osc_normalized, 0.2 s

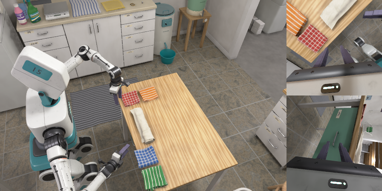R 434 -206 711, 70 62 -36, 31 20 93, 41. L 464 69 912, 0 0 -100, -60 -80 0, 51. Base. Camera 290 -924 2077, 23 63 -75, 94 -33 1

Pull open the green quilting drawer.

[0.007, -0.001, -0.023, -0.013, -0.091, 0.034, 0.38, 0.000, 0.000, 0.000, 0.000, 0.000, 0.000, 0.20, 0.000, 0.000, 0.000]
